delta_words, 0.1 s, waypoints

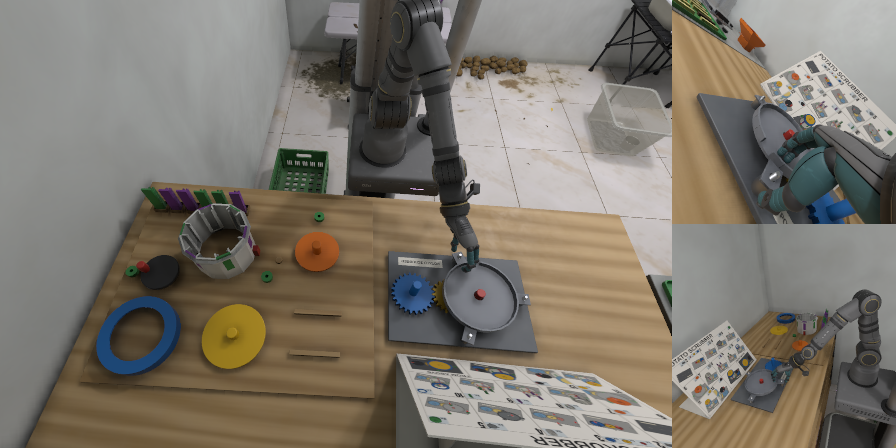R 307 732 359, 6 97 -22, 26 -22 -94, 47, tips 13 9 105, 20 69 106, 5 69 106. Base. Camera 1621, 0 85 53, 100 0 0

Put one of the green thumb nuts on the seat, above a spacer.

R up 19 near 1 open 1t500500500i500500500m500500500
